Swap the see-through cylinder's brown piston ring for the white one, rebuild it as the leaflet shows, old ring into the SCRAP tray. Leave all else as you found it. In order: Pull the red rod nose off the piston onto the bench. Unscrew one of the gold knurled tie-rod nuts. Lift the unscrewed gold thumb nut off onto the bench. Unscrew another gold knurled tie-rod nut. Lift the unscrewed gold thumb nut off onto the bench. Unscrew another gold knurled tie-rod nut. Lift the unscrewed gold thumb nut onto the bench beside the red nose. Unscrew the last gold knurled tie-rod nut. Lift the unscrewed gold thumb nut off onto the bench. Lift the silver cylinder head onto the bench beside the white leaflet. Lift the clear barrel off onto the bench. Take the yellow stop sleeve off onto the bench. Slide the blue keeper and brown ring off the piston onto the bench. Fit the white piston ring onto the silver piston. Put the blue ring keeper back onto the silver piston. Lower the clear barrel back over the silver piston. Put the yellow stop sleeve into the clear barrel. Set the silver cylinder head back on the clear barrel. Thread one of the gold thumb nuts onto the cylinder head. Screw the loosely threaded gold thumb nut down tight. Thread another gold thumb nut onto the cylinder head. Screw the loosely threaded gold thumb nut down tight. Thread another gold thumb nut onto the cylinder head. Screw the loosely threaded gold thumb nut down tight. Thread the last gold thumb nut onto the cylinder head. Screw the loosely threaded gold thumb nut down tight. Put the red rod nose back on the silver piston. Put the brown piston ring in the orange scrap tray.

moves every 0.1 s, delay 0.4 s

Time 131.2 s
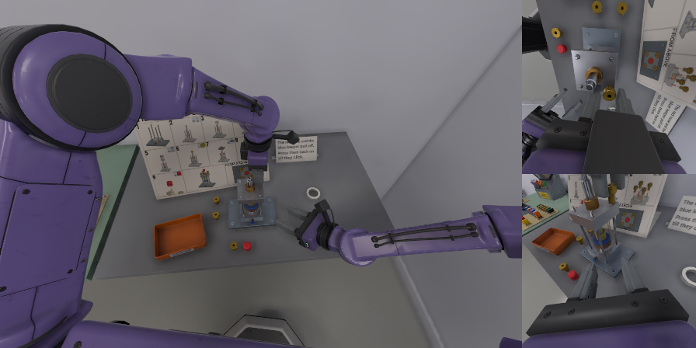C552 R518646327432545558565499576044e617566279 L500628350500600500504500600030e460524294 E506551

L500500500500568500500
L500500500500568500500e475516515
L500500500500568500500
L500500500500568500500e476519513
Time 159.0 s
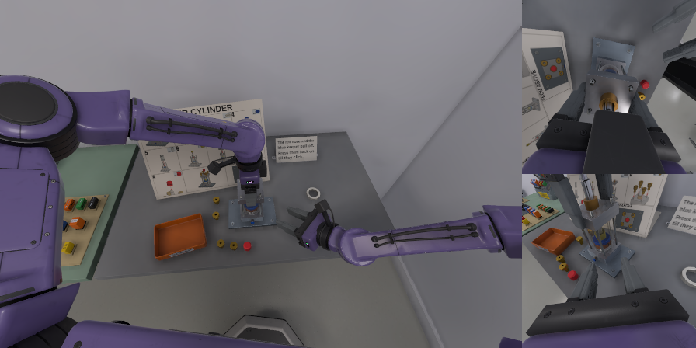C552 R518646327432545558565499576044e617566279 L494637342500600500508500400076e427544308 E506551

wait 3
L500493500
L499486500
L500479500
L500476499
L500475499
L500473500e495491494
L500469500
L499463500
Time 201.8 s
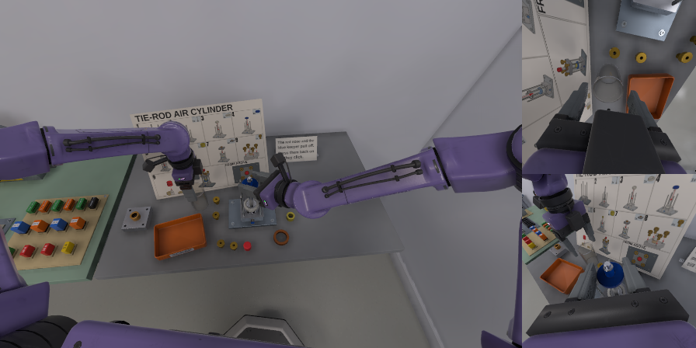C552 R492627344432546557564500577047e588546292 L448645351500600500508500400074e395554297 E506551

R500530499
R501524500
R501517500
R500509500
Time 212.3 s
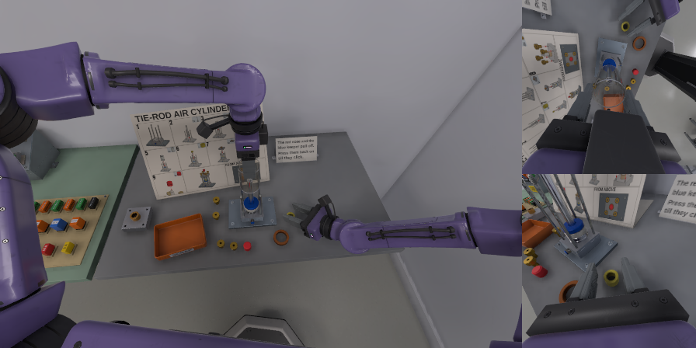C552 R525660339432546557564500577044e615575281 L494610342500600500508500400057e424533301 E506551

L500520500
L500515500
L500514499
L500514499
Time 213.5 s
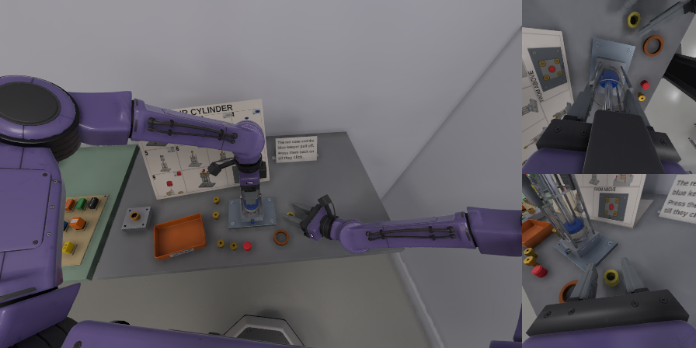C552 R525660339432546557564500577044e615575281 L494639342500600500509500400057e427545309 E506551

L500500500500500500500
hold
L500497500
L500485500e496495497
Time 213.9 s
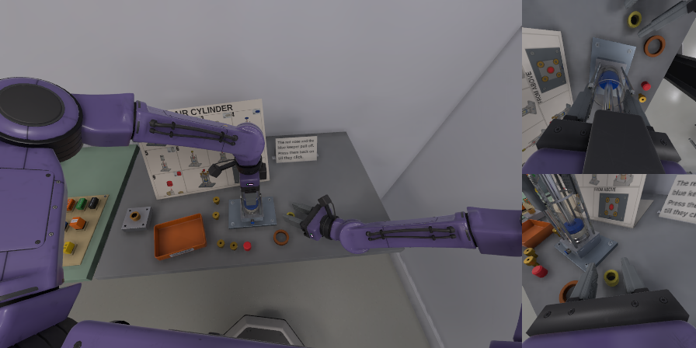C552 R525660339432546557564500577044e615575281 L494640342500600500509500400066e428545309 E506551

L500470500e493488493
L499457500e492482490
L498452499e492480488
L488460498
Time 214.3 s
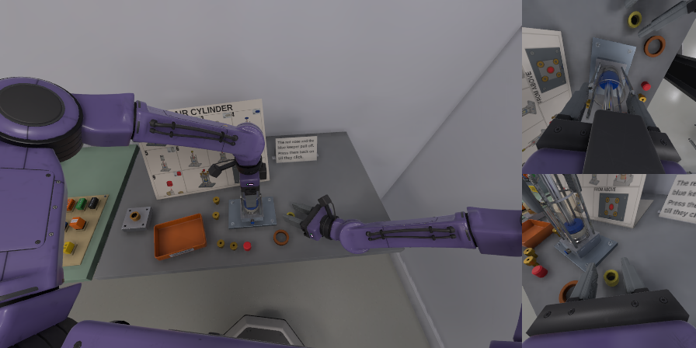C552 R525660339432546557564500577044e615575281 L494640342500600500509500400070e428545309 E506551

L475474498
L459494497
L447510496499500500524e458506485
L441520495e454513484
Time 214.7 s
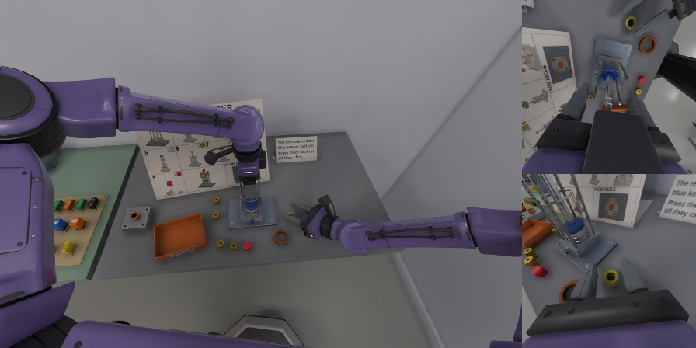C552 R525660339432546557564500577044e615575281 L494626342500600500509500400070e425539306 E506551

L441522494e455516482
L441522494500500501500e456517479
L442522494e457520476
L441522495e459522473
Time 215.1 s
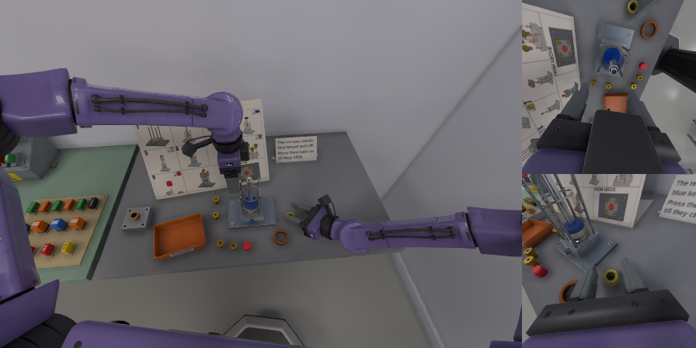C552 R525660339432546557564500577044e615575281 L480621341500600500509500400073e413537300 E506551

L441522495e462524471
L440522495
L440522495
L440522495
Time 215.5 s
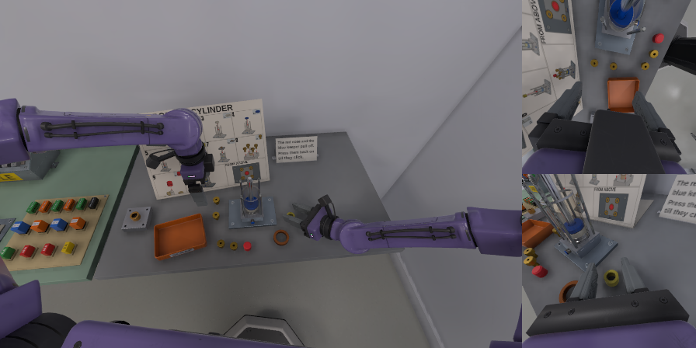C552 R525660339432546557564500577044e615575281 L458629339501600500509500400094e395544292 E506551

L441522495
L440522495
L441522495
L443523495
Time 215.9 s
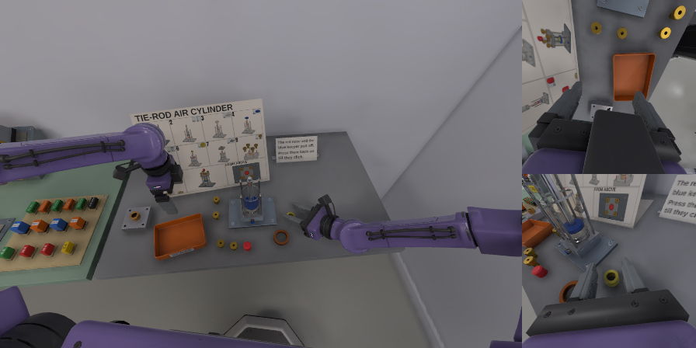C552 R525660339432546557564500577044e615575281 L436637338501600500509500400094e382553280 E506551

L449524496
L464526497
L480526499
L492518500
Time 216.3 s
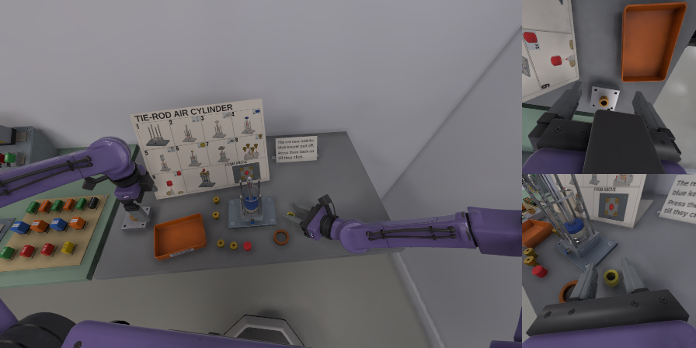C552 R525660339432546557564500577044e615575281 L414645336501600500509500400094e373565267 E506551

hold
hold
hold
hold
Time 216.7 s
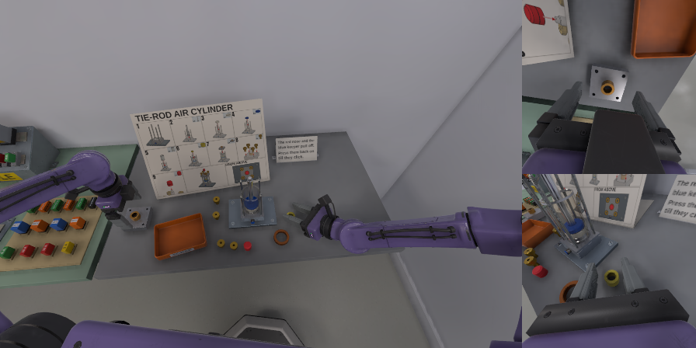C552 R525660339432546557564500577044e615575281 L400654335501600500509500400094e371571262 E506551

R500502500 L500500500
R500505500
R500507500
R500506500
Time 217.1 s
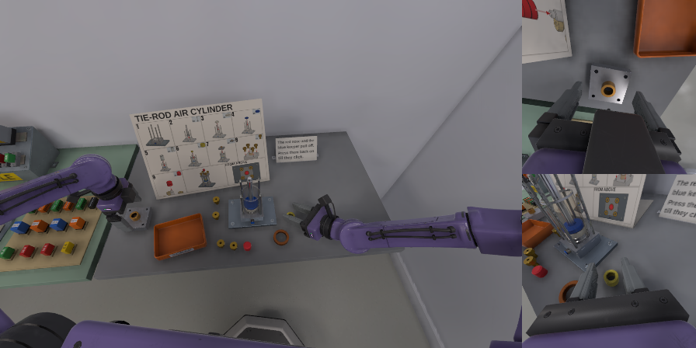C552 R525660339432546557564500577044e615575281 L399657335500600500509500400094e371571262 E506551

R500506500
R500505500
R500504500
hold
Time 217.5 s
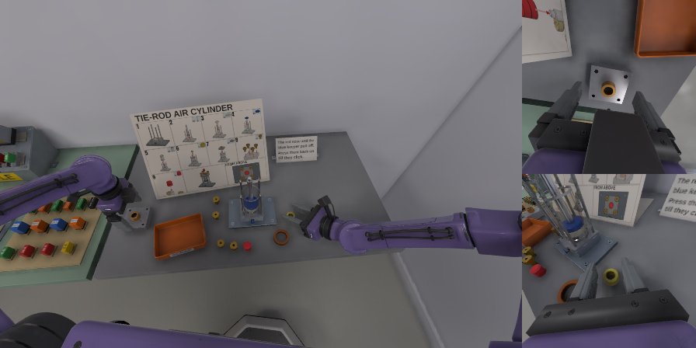C552 R525661339432546557564500576044e615576281 L399657335500600500509500400094e371571262 E506551

hold
R500500500500500500460
R500500500500500500460
R500500500500500500462
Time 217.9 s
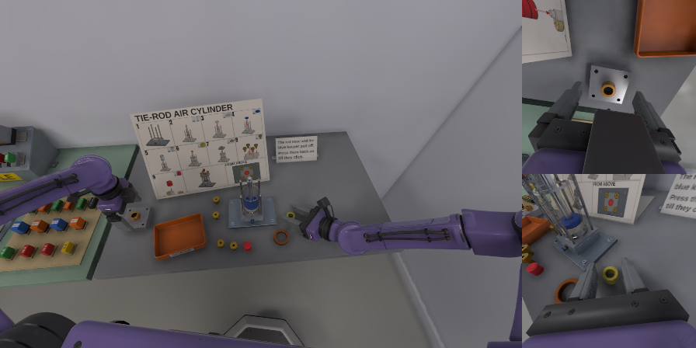C552 R525663339432546557564500577044e614577281 L399657335500600500509500400094e371571262 E506551

hold
hold
hold
R500487500
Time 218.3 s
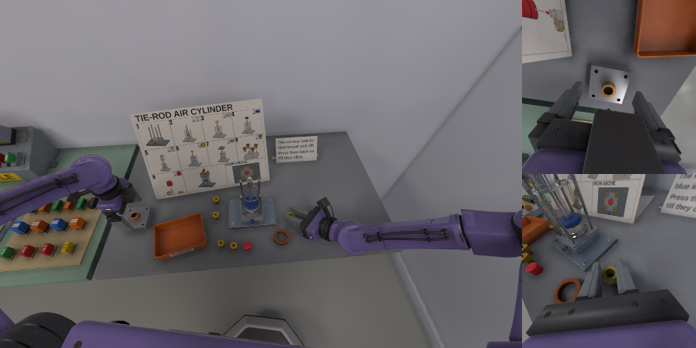C552 R525663339432546557564500577026e614577281 L399657335500600500509500400094e371571262 E506551

R498473500
R492460501
R484455502
R478452503
R475451504e480453509
R474450504
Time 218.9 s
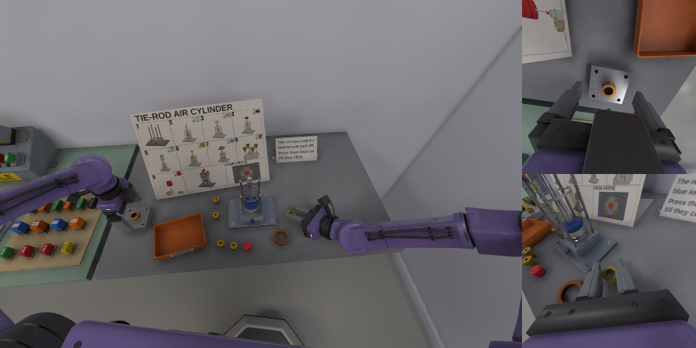C552 R525659339432546557565500576026e615574281 L399657335500600500509500400094e371571262 E506551

R474449504
R474449504
R474449504
R473450504
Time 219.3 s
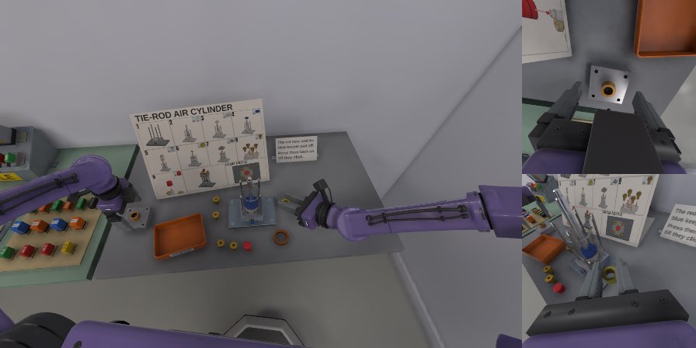C552 R518642340432546557564500576026e611559283 L399657335500600500509500400094e371571262 E506551

R472453504
R468465505
R466481505e463479505
R473499504e469493510
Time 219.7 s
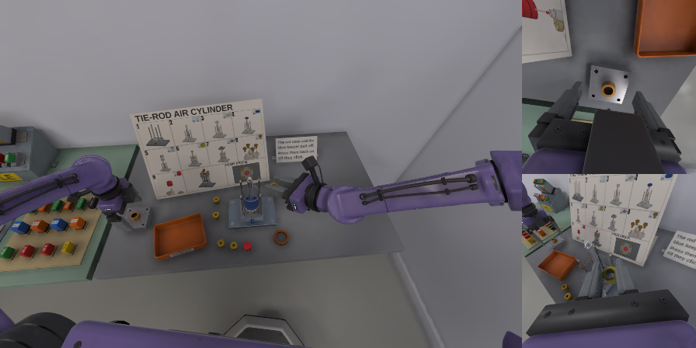C552 R508623341432546557564500577026e602542283 L399657335500600500509500400094e371571262 E506551

R484510503e481503511
R494510501e493507508
R499505500
hold
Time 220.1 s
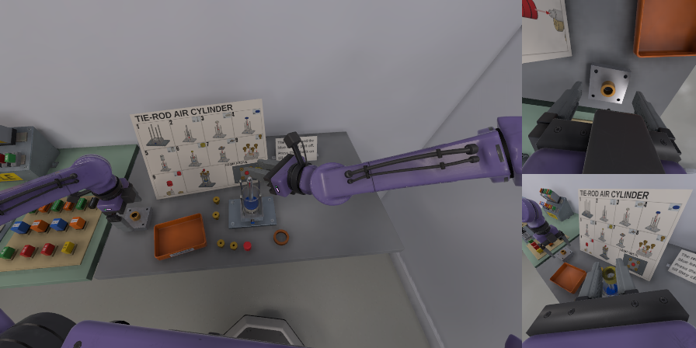C552 R496609343432546557564500577026e591530282 L399657335500600500509500400094e371571262 E506551

hold
hold
R499505500
R500510500
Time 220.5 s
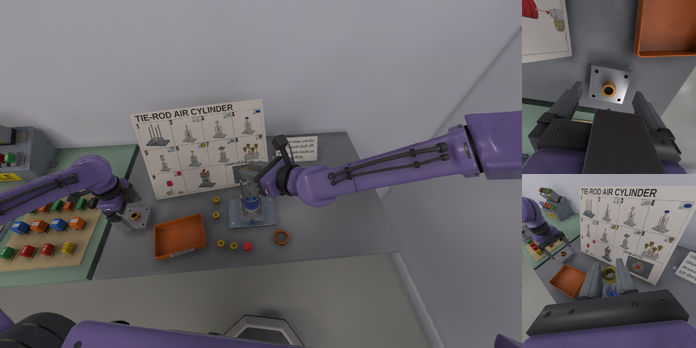C552 R492612344432546557564500576026e586531285 L399657334500600500509500400094e371571262 E506551

R500514499
R501514499
R500515500
R500516500
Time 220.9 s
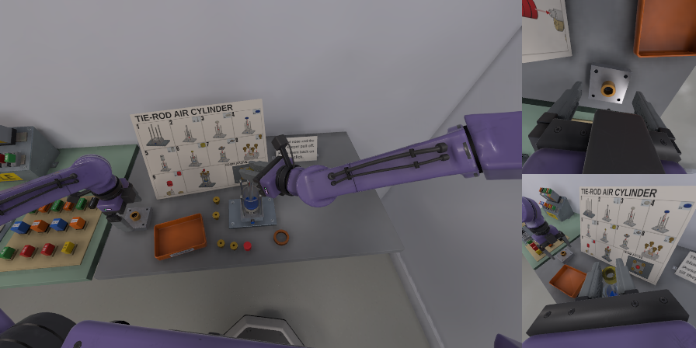C552 R492612344432546557564500577026e586531285 L399657335500600500509500400094e371571262 E506551

R500522500
R501527500
R501529499
R500527500e495519511
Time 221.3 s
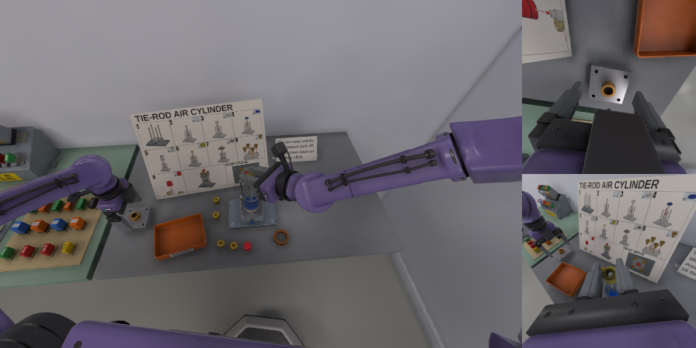C552 R492618344432546557564500577026e586535288 L399657335500600500509500400094e371571262 E506551

R500521500
R500516500
R501509499
hold
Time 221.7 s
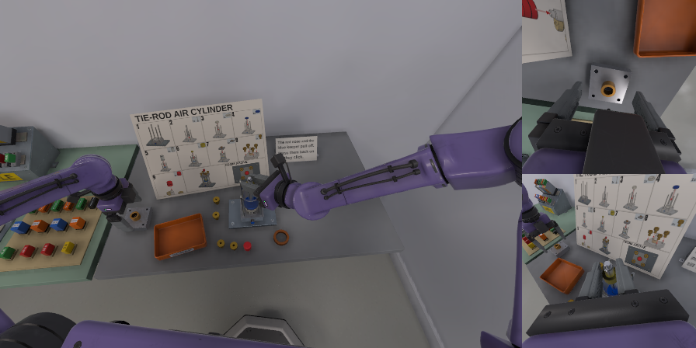C552 R492627344432546557564500577026e586543292 L399657335500600500509500400094e371571262 E506551

R500500500
hold
hold
hold
